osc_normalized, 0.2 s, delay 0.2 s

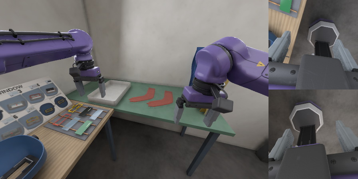R 389 -169 266, 0 0 -100, 0 -100 0, 94. L 485 245 295, 0 0 -100, 0 -100 0, 94. Base. Camera 141 9 512, 88 9 -47, 11 -99 0

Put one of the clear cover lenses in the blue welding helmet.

[0.000, 0.000, 0.000, 0.000, 0.000, 0.000, -1.00, 0.000, 0.000, 0.000, 0.000, 0.000, 0.000, -1.00, 0.119, 0.007, 0.195]
